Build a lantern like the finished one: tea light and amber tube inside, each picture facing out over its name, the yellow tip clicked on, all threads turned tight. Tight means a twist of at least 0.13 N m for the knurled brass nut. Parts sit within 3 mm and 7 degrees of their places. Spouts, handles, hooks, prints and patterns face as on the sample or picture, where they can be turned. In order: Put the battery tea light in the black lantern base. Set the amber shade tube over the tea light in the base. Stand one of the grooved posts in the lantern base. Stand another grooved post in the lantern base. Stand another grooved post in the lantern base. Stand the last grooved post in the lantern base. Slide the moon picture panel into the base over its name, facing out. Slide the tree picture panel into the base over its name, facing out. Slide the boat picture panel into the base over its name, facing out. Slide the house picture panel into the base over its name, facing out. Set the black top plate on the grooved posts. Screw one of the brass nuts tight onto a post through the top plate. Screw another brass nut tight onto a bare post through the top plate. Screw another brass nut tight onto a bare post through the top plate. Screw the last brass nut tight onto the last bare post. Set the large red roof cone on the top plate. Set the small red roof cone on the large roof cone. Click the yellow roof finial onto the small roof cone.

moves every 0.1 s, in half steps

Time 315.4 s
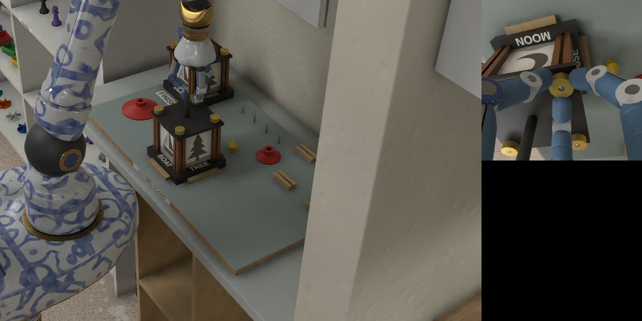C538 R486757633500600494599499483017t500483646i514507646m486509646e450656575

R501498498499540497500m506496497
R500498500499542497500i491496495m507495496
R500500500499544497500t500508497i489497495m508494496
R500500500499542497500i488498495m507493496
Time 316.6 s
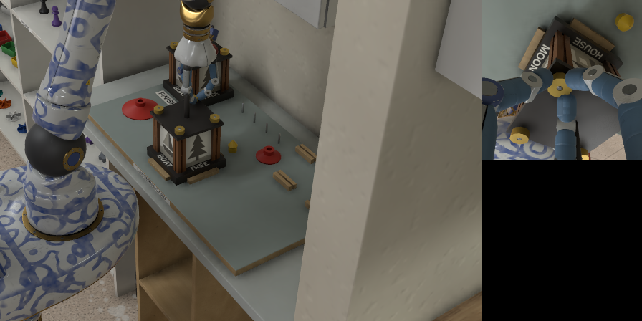C538 R487757632500600494560495420015t500483647i513505646m490511645e447656576

R497500501498514499500t501513494i485499493m505483494
R497500498498514499500
R498500499500514500500t501513494i488500495m505481493
R498500499501514498500
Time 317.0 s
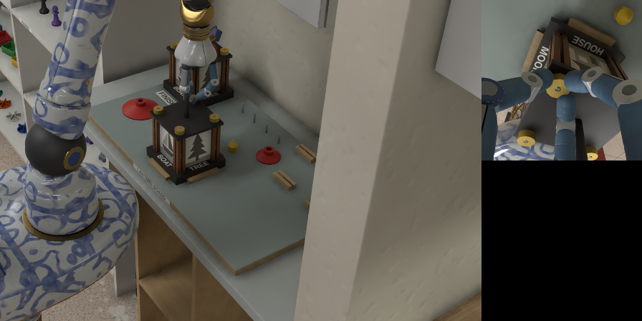C538 R487757632500600494551495414014t500483647i511505644m489511645e447656577

R497500498501514498500
R496502499500514500500
R497502501500516500500
R497502501500516500500
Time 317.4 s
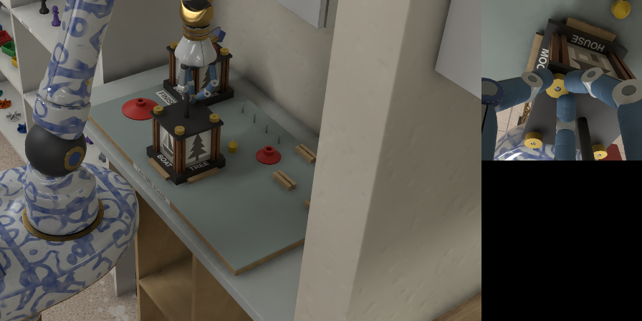C538 R487757632500600494541495409013t500483647i510505644m489511645e447656577

R496502499500514500500t501513493i490501496
R496502499500514500500
R497502501500514500500
R498504499498514499500t501511494i492502497m504487495
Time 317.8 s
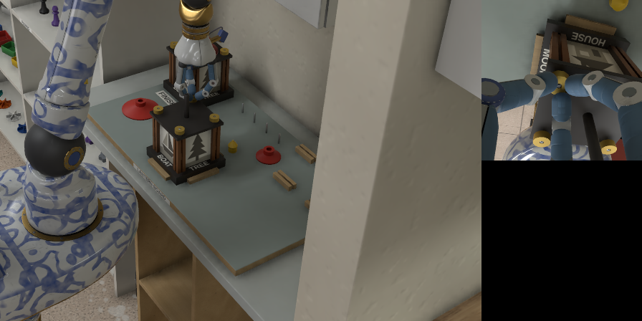C538 R487756632500600494532495405008t500488643i508507644m488507645e446655577

R500508500498514499500t500503499i497495498m507496497
R500508500500514500500t500503499i495495497m508496496
R500508500t500504499i494494496m508495495
Rt500505498i493494495m509494494
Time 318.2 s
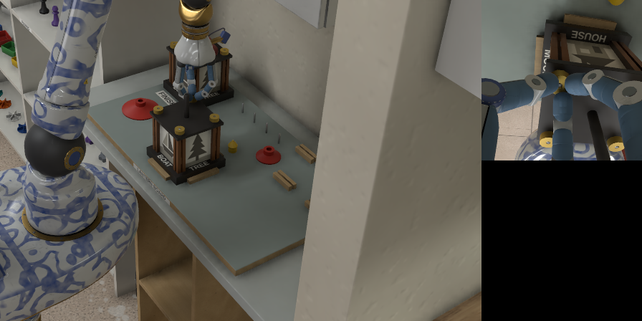C538 R486756632500600495525495403008t500488644i509507644m489508645e446655577

Rt500506498i491494495m510493494
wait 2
R499508502499490502500t500502499i495496497m506495496
R497508501499476502500t500496502i503500501m499499500
R497506501499444504500t500491503i508503503m494502502
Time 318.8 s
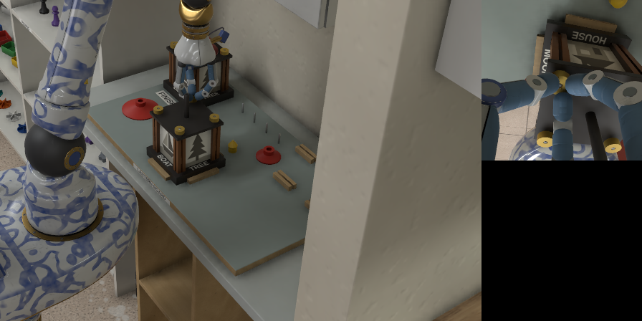C538 R487756632500600494532495405008t500489644i509508644m489508645e446655577

R497506501499412504500t500490503i510503503m493503502
R497508501500394507500t500489504i511503503m493504502
R498508499500398507500t500489504i505502501m497502501
R501504498501434503500t500496501i501501500
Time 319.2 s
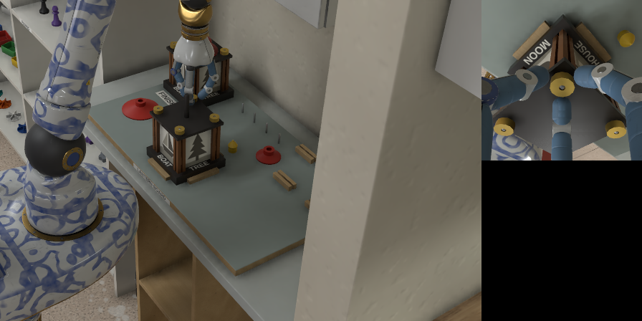C538 R486757633500600494584497446027t500478647i519511647m482511647e448656576

R501500498502474501500t500501500i499500500
Rt500503499
hold
R500500500t500504500i497498500m503498500
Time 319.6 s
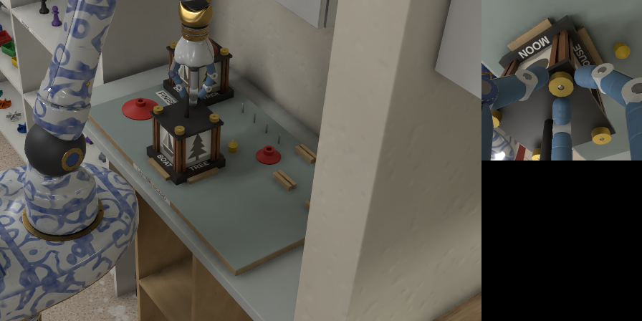C538 R486757632500600494590498456026t500478647i518511647m482511647e448656575

R499500502498502499500t500505500i495497500m505497500
R499500502498504499500t500505500
R500500500500508500500t500506500i495497500m505497500
R500500500500514500500t500502499i497498498m504498498
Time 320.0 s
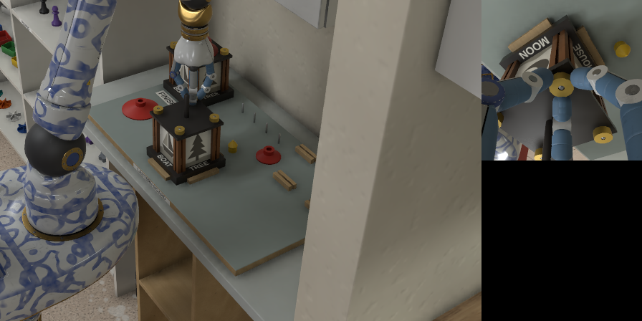C538 R486757633500600494588497453018t500483647i515509648m485509648e448656576

R500502500498526499500t500507497i491495495m509494495
R500502500499536497500t500511494i486492491m514491491
R500500500499542497500t500513494i484492491m515489491
R500500500499542497500t500512494
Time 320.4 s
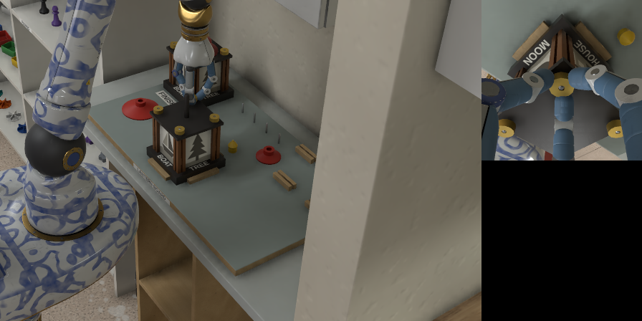C538 R486757632500600493575496434016t500484647i515506646m488510646e447656576

R502500501499542497500i484494492m512488492
R502498501499542497500i483495492m511487492
R502498501499544497500m511486492
R500500500499542497500i481497491m511487492e502500497
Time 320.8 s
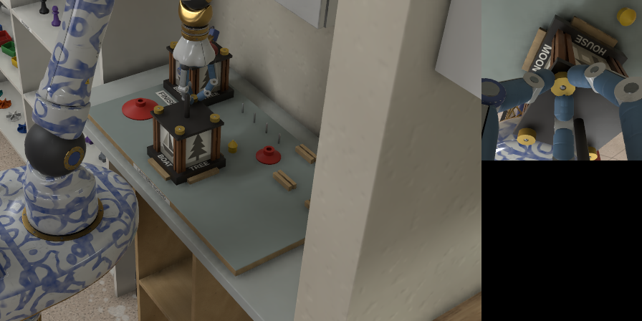C538 R486757633500600493555495417015t500484646i516505647m488510646e447656577

R500500500501532498500
R500500500501520498500
R498498499498516499500i481500492m511485492
R498498499498514499500
